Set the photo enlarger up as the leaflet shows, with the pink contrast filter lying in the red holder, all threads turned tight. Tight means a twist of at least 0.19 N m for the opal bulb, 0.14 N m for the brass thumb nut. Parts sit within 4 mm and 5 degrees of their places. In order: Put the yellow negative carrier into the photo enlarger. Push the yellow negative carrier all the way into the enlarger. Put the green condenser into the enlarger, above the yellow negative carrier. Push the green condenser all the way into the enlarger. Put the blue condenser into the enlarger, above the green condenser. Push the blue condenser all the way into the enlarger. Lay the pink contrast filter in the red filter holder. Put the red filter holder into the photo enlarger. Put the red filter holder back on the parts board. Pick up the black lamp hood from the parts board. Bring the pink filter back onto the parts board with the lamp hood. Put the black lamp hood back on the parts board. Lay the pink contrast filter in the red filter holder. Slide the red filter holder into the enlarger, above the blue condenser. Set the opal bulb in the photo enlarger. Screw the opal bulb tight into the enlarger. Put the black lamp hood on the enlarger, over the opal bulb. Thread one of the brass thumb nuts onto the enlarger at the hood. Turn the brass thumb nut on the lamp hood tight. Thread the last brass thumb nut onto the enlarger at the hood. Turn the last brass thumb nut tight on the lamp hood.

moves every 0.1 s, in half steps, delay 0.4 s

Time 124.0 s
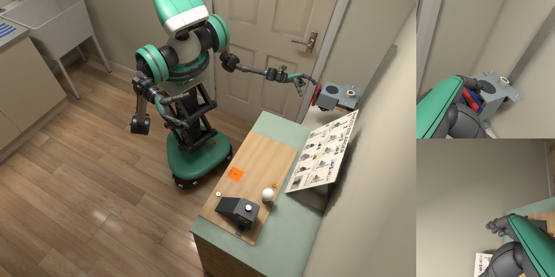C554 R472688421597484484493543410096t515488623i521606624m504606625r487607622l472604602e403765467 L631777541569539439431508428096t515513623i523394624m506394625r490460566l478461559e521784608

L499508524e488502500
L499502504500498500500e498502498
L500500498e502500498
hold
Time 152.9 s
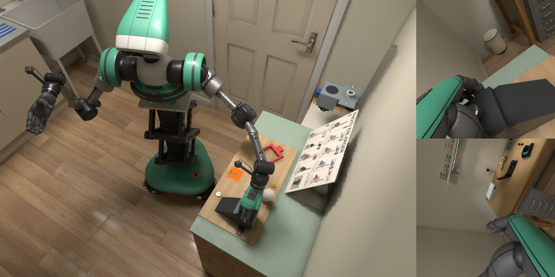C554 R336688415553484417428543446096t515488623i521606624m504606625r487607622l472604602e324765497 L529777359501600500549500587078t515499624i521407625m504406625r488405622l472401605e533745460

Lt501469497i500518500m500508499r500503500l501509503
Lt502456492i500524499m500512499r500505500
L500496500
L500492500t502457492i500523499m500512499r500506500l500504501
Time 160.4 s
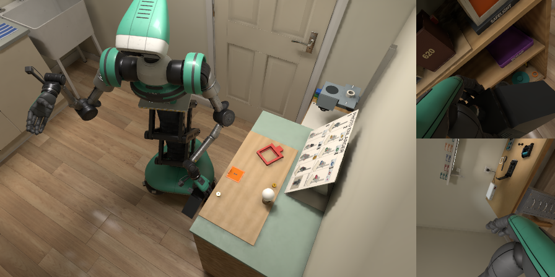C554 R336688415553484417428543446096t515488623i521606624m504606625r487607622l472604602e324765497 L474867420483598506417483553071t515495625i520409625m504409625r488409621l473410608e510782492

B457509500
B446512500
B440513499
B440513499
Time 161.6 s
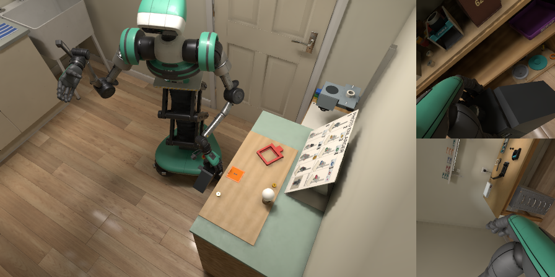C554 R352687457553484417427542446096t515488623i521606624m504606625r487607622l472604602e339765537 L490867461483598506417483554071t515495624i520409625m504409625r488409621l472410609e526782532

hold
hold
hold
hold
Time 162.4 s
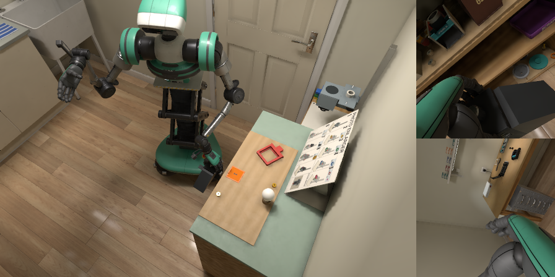C554 R352688456553484417428543446096t515488623i521606624m504606625r487607622l472604602e340765538 L490867461483598506417483554071t515495625i520409625m504409625r488409621l472410609e527782533

R500516498e507518491 L500514502e490522513
R500526498e508530485 L500524502e488534516
R498534498e505538482 L500532500e488544514
R498542498e503546482 L502540500500500500500e488550514
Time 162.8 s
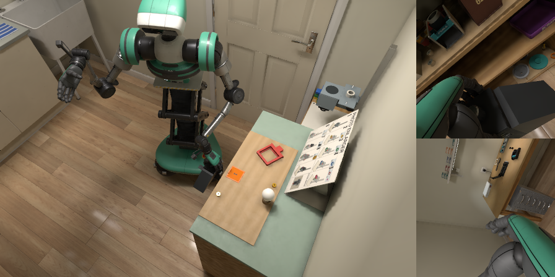C554 R352688456553484417428543446096t515488623i521606624m504606625r487607622l472604602e340765538 L490867461483598506417483554071t515495625i520409625m504409625r488409621l472410609e527782533

R500550498502500500500e507554483 L500548502e486554514
R500554500e510556487 L500552502e484554512
R500552500e508556489 L500550500e486550510
R500546500e502552488 L500544500e491550509
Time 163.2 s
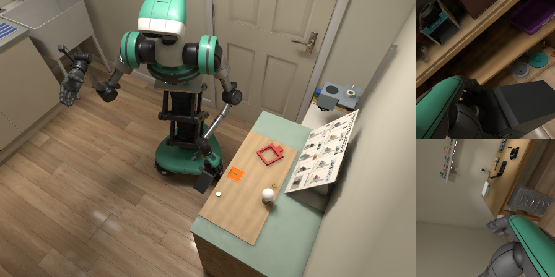C554 R352696455553484417428543446096t515488623i521606624m504606625r487607622l472604602e342774535 L490875461484598507417483554071t515495625i520409625m504409625r488409621l472410609e523790537

R500542500e498548484 L500540500e495548507
R500544500e498548484 L500542502r500507501l501503501e495548507
R500542500e496546483 L500542502e495548507
R500542500e494546483 L500542500e493548507
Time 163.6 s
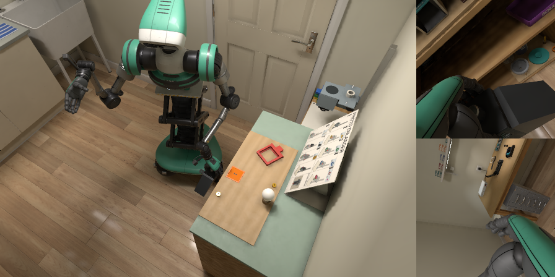C554 R352707455553485416427543446096t515488623i521606624m504606625r487607622l472604602e343785533 L490885462484598507417482553071t515495625i520409625m504409625r488409621l472410609e521801539

R500542500e492546483 L500540500500500500500e495548505
R500544500500500498500e495548481 L500542502r501505500l500502500e493550507
R500542500e493546479 L500540500e495550507
R500544500e495548477 L500544502e493550507
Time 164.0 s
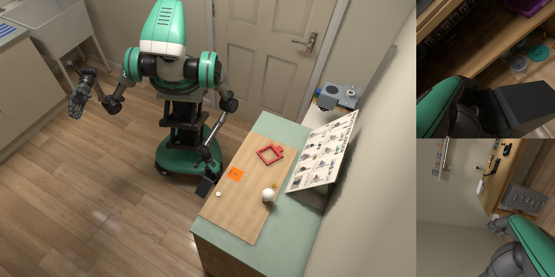C554 R352715455553485416427543446096t515488623i521606624m504606625r487607622l472604602e343793530 L490893462484598507417483553071t515495625i520409625m504409625r487409622l473410609e520809540

R498544498e495548475 L500542500e495550507
R497552492502500500500e497552475 L500542500e493550507
R498560486504500501500e497552479 L500540500e495550507
R497570479506498499500e498558488 L500540500e493550507
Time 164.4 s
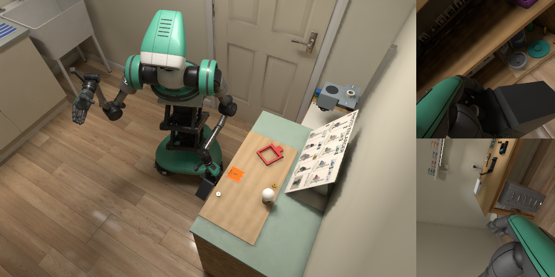C554 R352724455553485416428544447096t515488623i521606624m504606625r487607622l472604602e342802527 L490903462484598508417482553071t515495624i520409625m504409625r488409622l473410608e518819541

R495580475508500499500e499562494 L498540500e491550507
R496584473508500499500e501564496 L500540500e491550509
R496590471510500497500e501566496 L500542500e489550508
R496586471510500497500e499564494 L500540500e491550509
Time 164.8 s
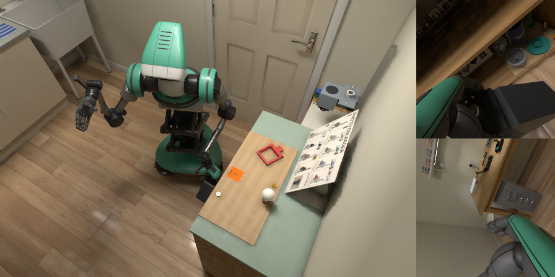C554 R351738452553487416428546448096t515488623i521606624m504606625r487607622l472604602e341816522 L490913462484598508417482553071t515495624i520409625m504409625r488409622l473410608e517832543

R496590471510500499500e500566498 L500542498e489550508
R496590473510500499500e500566498 L500540498e484550510
R496592473510500497500e500566498 L498538498e482550512
R495586475508500497500e497564495 L500534498498500502500e482548514
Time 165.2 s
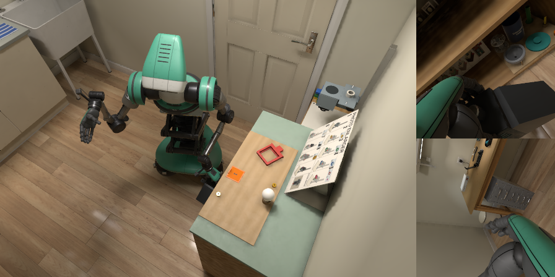C554 R350754447553492415428550451096t515488623i521606624m504606625r487607622l472604602e341826521 L490921462484598508417482553071t515495624i520409625m504409625r488409622l473410608e515840544

R497576477508500499500e489558490 L498530498l499503501e482548516
R496558483506500499500e486546484 L501522496e480542515
R497538490504500501500e492528489 L501510496496500499500e476526513
R498516498502500500500 L501500496e476510511
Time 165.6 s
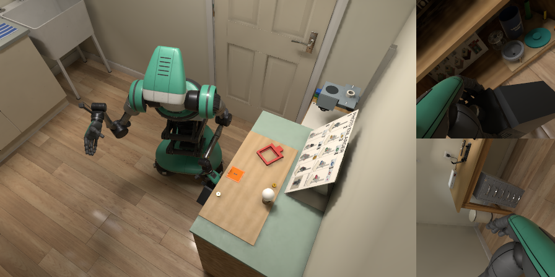C554 R349775440553498415429554455096t515488623i521606624m504606625r487607622l472604602e341843520 L490930462484598508417482553071t515495624i520409625m504409625r488409622l473410608e511852547

hold
hold
R500504498
hold
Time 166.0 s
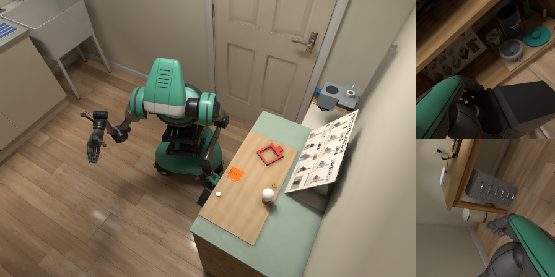C554 R349783438553500415429556457096t515488623i521606624m504606625r487607622l472604602e339849518 L490933461484598506417483554071t515495624i520409625m504409625r488409622l472410608e507858549

R500502498
R507508493502496498500 L501504504
R514514484505492497500 L503508505e517498494
R526524471507486495500 L507514507e525498492
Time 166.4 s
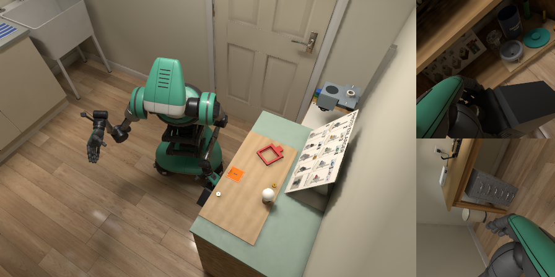C554 R349783438553501415429556457096t515488623i521606624m504606625r487607622l472604602e339849518 L490933461484599506417483554071t515495624i520409625m504409625r488409622l472410608e506858549

R538534459511480492500 L511520508e527496492
R550546447516476490500 L514528514e529496494
R559550442516472490500 L516532514e525496495
R569554441518468490500 L518538517500498500500e514496500
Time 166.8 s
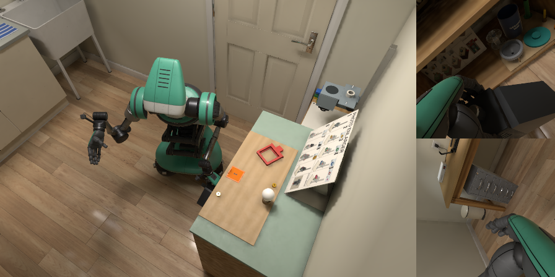C554 R351785436556501417432558455096t515488623i521606624m504606625r487607622l472604602e339849518 L490934461484599506417483554071t515495624i520409625m504409625r488409622l472410608e507858549

R575552444518468490500 L520538515498498500500
R580550449518468490500 L520538517
R585550454517470492500 L520538519
R589550460515470494500 L520538517
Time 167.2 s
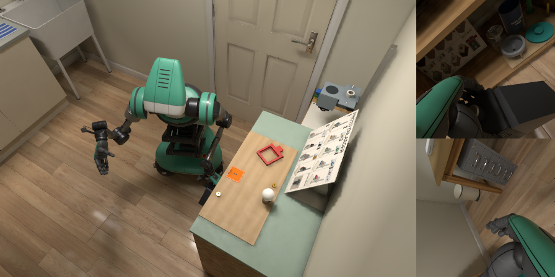C554 R364796424572505431447568450096t515488623i521606624m504606625r487607622l472604602e341850513 L493941464484599506417483553071t515495624i520409625m504409625r488409622l472410608e513857548

R592548465515470496500 L520538515
R595548471515468496500 L520538517498498498500t501458491r500506500l501503501
R596546475514470498500 L520536517
R598546482514470500500 L520538517
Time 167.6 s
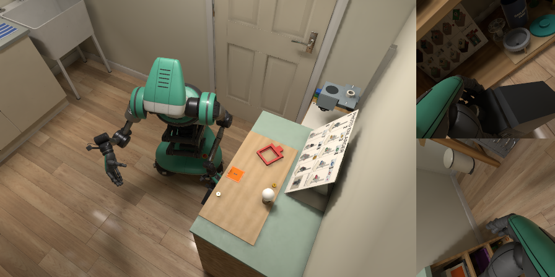C554 R382806415586508449462577448096t515488623i521606624m504606625r487607622l472604602e345849506 L498949468484599505417484553071t515495624i520409625m504409625r488409622l472410608e514857548

R599544486514470500500 L520536515498500500500e505502493
R600546492514470502500 L518536515e505502491
R599546498514472502500 L516532514
R599546502514472504500 L514528512
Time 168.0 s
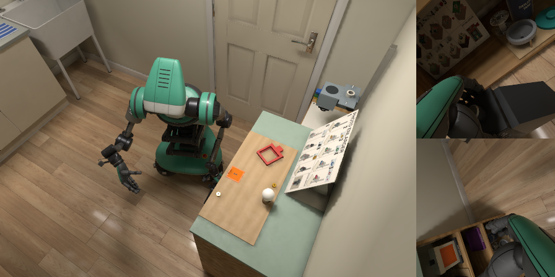C554 R402816410595510470475583449096t515488623i521606624m504606625r487607622l472604602e352849498 L502958471485599505416485553071t515495624i520409625m504409625r488409622l473410608e513857548

R598548508514472504500 L515526510
R597546512511470506500e530490472 L513522508
R596548518511470508500e516482470 L511520510
R594550522511472510500e507474469 L509518507
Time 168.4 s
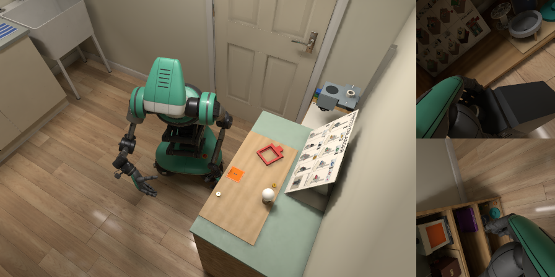C554 R420824410599513489483587453096t515488623i521606624m504606625r487607622l472604602e357848493 L505964473486599504416485553071t515495624i520409625m504409625r488409622l473410608e514858546

R591552525511472510500e507472467 L509518507
R589554531510472512500e505466464 L509518505
R584558534510472514500e515468466 L509516505
R579560538510474516500e534478473 L507512505
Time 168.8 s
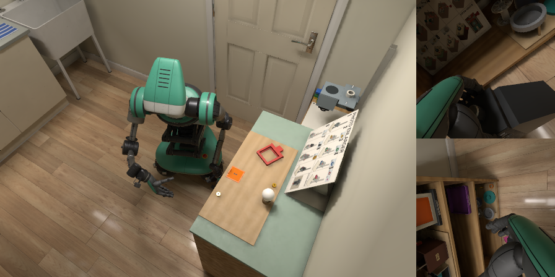C554 R443836414597518514489590458096t515488623i521606624m504606625r487607622l472604602e364845485 L507970475486599504416485553071t515495624i520409625m504409625r488409622l473410608e513859544

R577564543510472516500 L505510505
R570568546510472518500 L504508503
R562572547507472521500 L504504503
R554574546507474523500 L502500500
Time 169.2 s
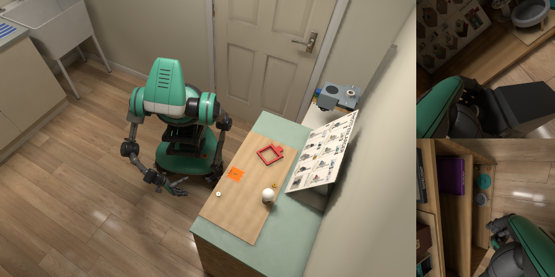C554 R460848422590525535489592463096t515488623i521606624m504606625r487607622l472604602e368839479 L509973476486599504416485553071t515495624i520409625m504409625r488409622l473410609e513859543

R548574547505474525500e551482485 Li501523499l499502501
R536568542505476523500e537472479
R525558534503480521500e527468478
R515544522502488514500e520476485
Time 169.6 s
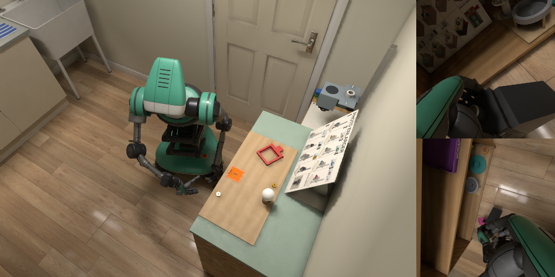C554 R473863432577534553483592466096t515488623i521606624m504606625r487607622l472604602e380838476 L510975477486599504416485553071t515495624i520409625m504409625r488409622l473410608e512860542

R508526515501492510500e515482492 L500498500
R503512507e507490495
R501504504500498502500
hold
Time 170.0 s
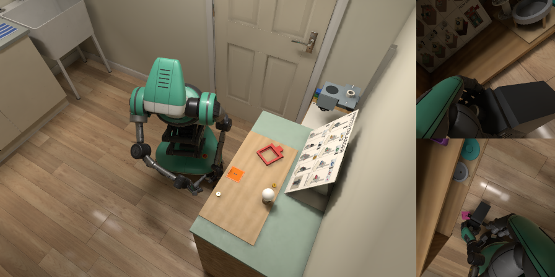C554 R478876440564542565475591465096t515488623i521606624m504606625r487607622l472604602e387833472 L510975477486599504416485553071t515495624i521409625m504409625r488409622l472410609e512860542

hold
hold
hold
L504500501498500500500l500501500
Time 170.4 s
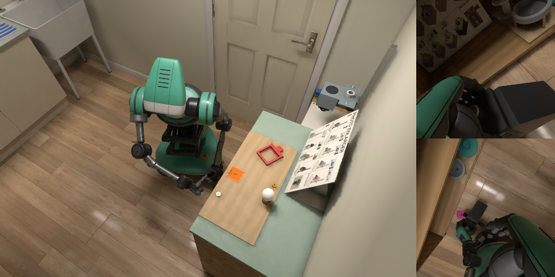C554 R479878441561544566474590465096t515488623i521606624m504606625r487607622l472604602e388831471 L510975477486599504416485553071t515495624i521409625m504409625r488409622l472410609e512860542

L508504499
L514508498498498498500
L521510497498498498500l500503501
L527514498496500497500
L529516496496500497500
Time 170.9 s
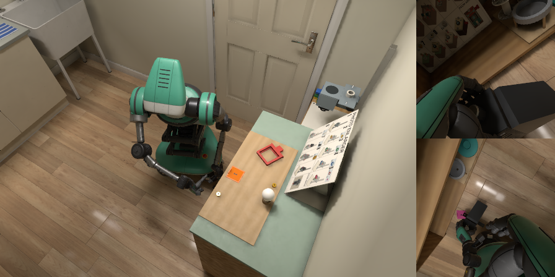C554 R479878441561544566474590465096t515488623i521606624m504606625r487607622l472604602e388831471 L510975477486599504416486553071t515495624i521409625m504409625r488409622l473409609e512860542

L529516496496500497500
L529514496496500497500
L529516498499500496500
L525514495499498496500
